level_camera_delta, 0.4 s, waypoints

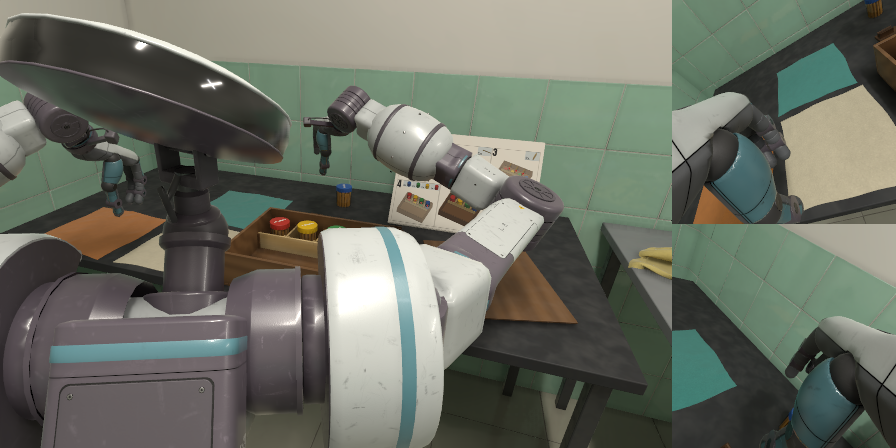R -37 343 1155, -13 94 30, -21 -32 92, 51, tips 21 9 153, 22 107 155, 9 54 93. L -474 376 878, 0 100 0, -11 0 -99, 48, tips 21 -24 153, 30 -92 154, 6 -92 154. Base. Camera 1334, 1 43 90, 100 -3 0

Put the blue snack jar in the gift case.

R532516554466545492501t500500500i500500500m500500500 L500500500500500500501t500500500i500500500m500500500
